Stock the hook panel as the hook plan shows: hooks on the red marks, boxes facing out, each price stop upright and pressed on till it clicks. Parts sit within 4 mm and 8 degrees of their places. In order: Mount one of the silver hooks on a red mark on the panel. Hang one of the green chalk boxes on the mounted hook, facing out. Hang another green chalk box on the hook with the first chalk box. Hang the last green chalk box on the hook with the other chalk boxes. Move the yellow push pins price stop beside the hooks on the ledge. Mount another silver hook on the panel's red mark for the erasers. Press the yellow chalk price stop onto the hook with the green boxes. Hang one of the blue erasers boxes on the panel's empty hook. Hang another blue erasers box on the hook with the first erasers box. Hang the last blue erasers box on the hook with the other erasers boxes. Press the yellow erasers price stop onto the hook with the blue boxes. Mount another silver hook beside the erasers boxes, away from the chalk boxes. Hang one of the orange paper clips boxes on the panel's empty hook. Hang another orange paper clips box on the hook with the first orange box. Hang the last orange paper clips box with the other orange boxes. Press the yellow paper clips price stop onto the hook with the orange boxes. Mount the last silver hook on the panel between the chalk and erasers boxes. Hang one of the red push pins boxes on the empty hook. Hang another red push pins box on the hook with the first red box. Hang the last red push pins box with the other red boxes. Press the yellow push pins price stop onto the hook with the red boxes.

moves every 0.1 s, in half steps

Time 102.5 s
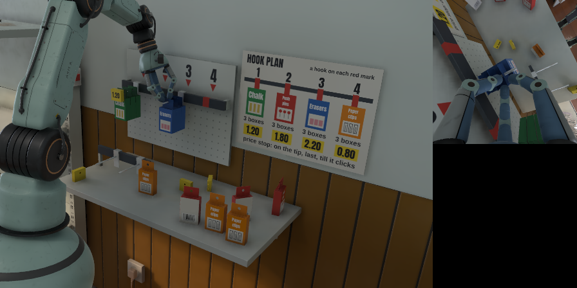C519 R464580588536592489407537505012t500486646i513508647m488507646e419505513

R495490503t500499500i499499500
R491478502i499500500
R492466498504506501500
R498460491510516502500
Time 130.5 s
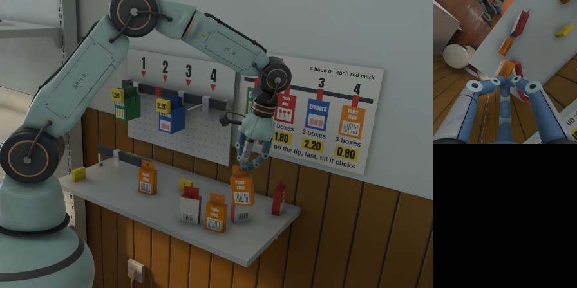C519 R526602510484598509535497594000t500491646i505504646m494504645e457512490

R439434590500506498500
R429446592502508502500
R423454593503510507500
R419460592504510509500
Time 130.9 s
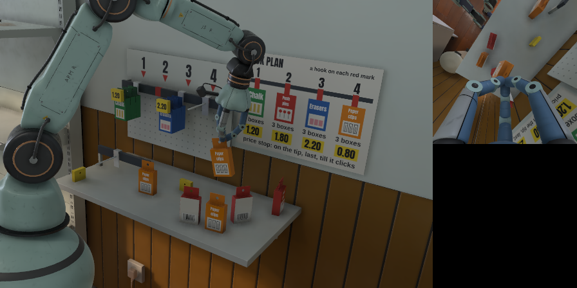C519 R510590530484598511541497591000t500491646i505504645m494504645e443506494

R419466592504512511500
R418468594504512513500
R422470595506512513500
R433474591506512513500
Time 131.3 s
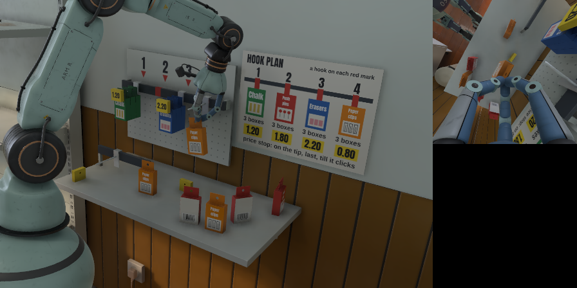C519 R493583551477596515549498587000t500491646i505504645m494504645e436503497

R448480577504510513500
R468488559502508509500
R485496536
R495500517502502502500
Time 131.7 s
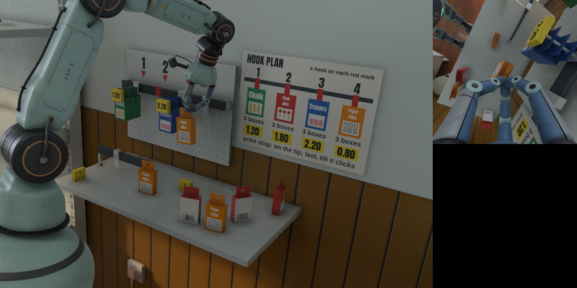C519 R486581562474595517553500585000t500491646i505504645m494504645e435504500

hold
R500500500502500502500
hold
hold
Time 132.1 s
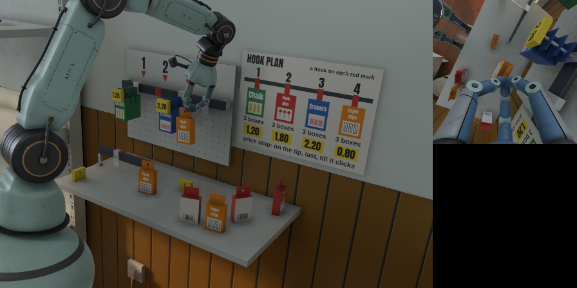C519 R486581562472594518553500585000t500491646i505504645m494504645e435504500

R502500500502500500500
R502500500506498503500
R504500499511498506500
R504500499517496509500
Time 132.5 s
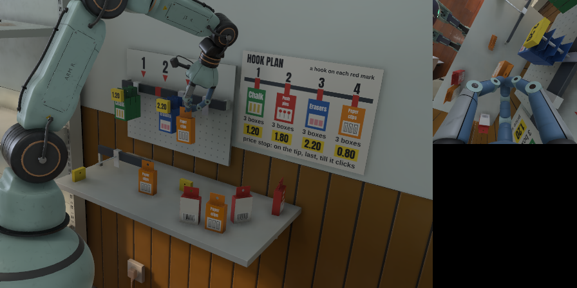C519 R487581562469592523552497585000t500491646i505504645m494504645e436504500

R506500501517496509500
R507500504513498509500
R508500512507498505500
R511500518504500501500
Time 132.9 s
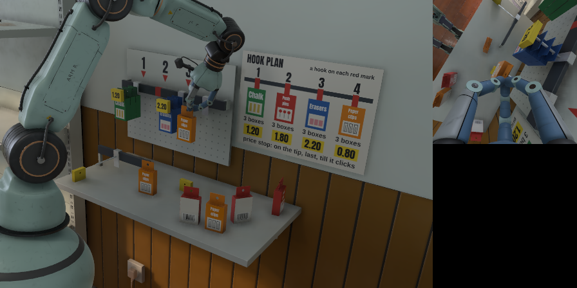C519 R488581564464589529551492586000t500491646i505504645m494504645e439505500

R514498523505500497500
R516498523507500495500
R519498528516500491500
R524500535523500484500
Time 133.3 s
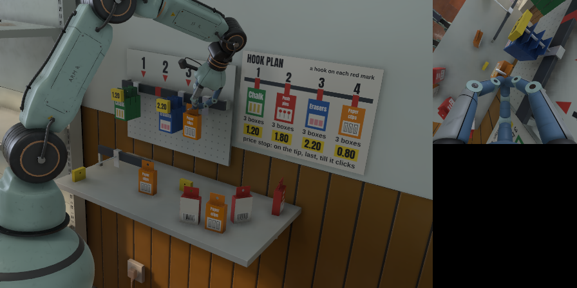C519 R492581570469588537550482585000t500491646i505504645m494504645e441507501

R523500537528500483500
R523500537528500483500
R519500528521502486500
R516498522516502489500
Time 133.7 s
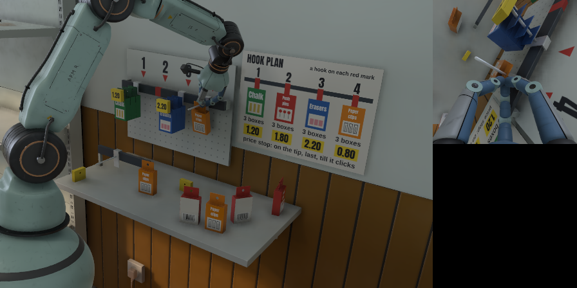C519 R497581578479583551547463580000t500491646i505504645m494504645e440506501

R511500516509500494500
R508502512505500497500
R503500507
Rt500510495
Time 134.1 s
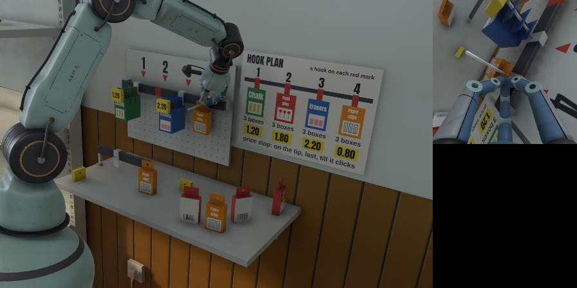C519 R498580580480582554546459579000t500492646i505504645m494504645e440506501

hold
hold
Rt500505498i494496497m506496497
Rt500500499i499500500m501500500
Rt500498500i502501500m498501500
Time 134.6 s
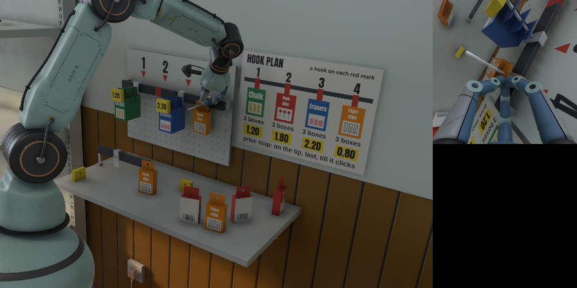C519 R498580580480582554546459578000t500491646i506505646m493505646e440506501

Rt500496500i504502500m497502500
hold
hold
Rm497502500
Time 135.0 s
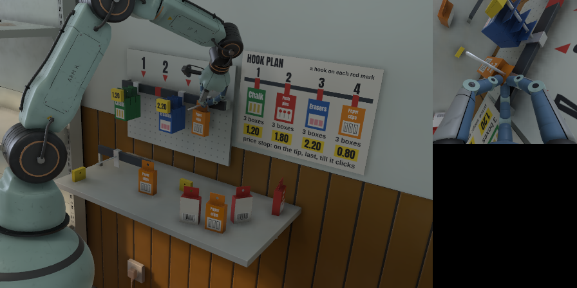C519 R498580580480582554546459578006t500487646i509507646m492505645e440506501

hold
R504494499
R509484496m496503501
R511478484
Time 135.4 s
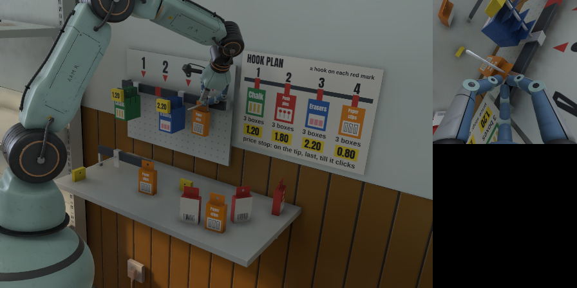C519 R499579579481582554547459578008t500487646i509507646m490506645e440506501

R509476465498500500500i501500500
R512490441492498500500t500499500i502500500m500500501
R516522418484496501500m500500501
R522550407480496500500i502500500
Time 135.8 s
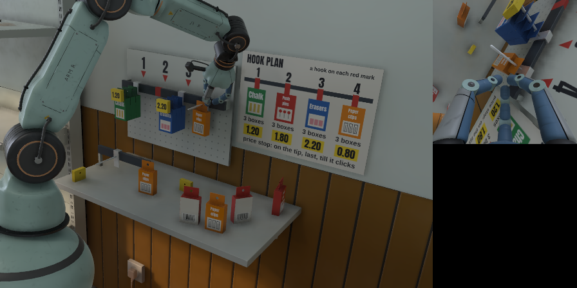C519 R501577570480584551546462580011t500487646i511507646m488508646e440505497

R525562403478496500500
R525564403477496502500
R524568401477496504500
R526568399479496504500
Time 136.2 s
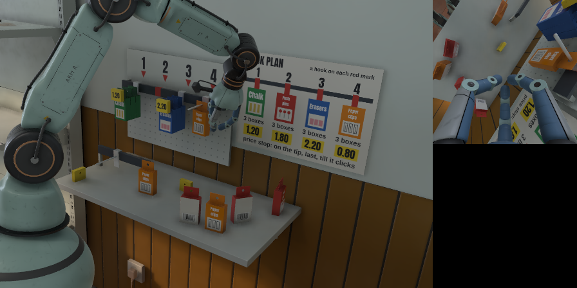C519 R507592546478591535544477587012t500486646i512507646m488508647e444506495

R526568399479496502500
R526568399481496504500
R526570399481496504500
R525566405483496505500
